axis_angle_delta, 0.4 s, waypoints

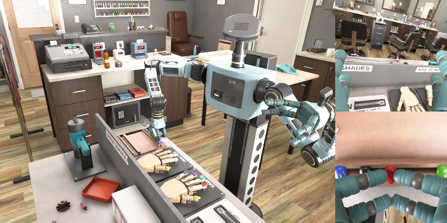R 381 -211 8, 0 0 -100, -12 -99 0, 5, tips 19 -11 108, 19 10 109, -19 7 109, -19 -7 109. L 423 430 393, 92 -40 -7, -37 -90 24, 112, tips 19 66 131, 19 -66 131, -19 -66 131, -19 66 131. Base. Camera 1051 706 704, -57 -71 -42, -78 62 1

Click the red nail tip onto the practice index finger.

right position: 0.0 0.0 0.4; gripper: 0.0; thumb: 0.0 0.3 -0.1; index: 0.0 -0.4 -0.2; middle: 0.0 -0.3 -0.3; ring: 0.0 0.1 -0.2
left position: 0.0 0.0 0.0; rotation: 0.55 -0.82 0.18 0.1
base: 0.0 0.1 0.0
